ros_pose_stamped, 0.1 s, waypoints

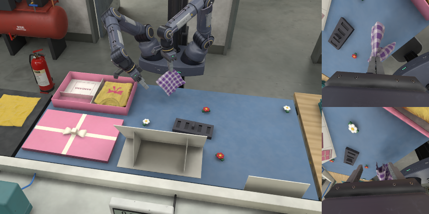R 542 -95 196, -13 53 -84, -87 -47 -17, 76. L 429 39 232, 7 18 -98, -80 -58 -16, 2. Base. Camera 1776 214 1213, -72 -12 -69, -17 98 0
right_pose: {position: {x: 0.5423, y: -0.0951, z: 0.1958}, orientation: {x: -0.835, y: 0.470, z: 0.195, w: 0.209}}
right_gripper: {position: 0.0760}
left_pose: {position: {x: 0.4294, y: 0.0388, z: 0.2321}, orientation: {x: -0.890, y: 0.446, z: 0.008, w: 0.095}}
left_gripper: {position: 0.0017}
base: {forward: 0.0000, left: 0.0000, turn_left: 0.000}

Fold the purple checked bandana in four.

right_pose: {position: {x: 0.5203, y: -0.0988, z: 0.1969}, orientation: {x: -0.778, y: 0.526, z: 0.233, w: 0.252}}
right_gripper: {position: 0.0730}
left_pose: {position: {x: 0.4341, y: 0.0430, z: 0.2393}, orientation: {x: -0.843, y: 0.524, z: 0.044, w: 0.117}}
left_gripper: {position: 0.0000}
base: {forward: 0.0000, left: -0.0002, turn_left: 0.000}
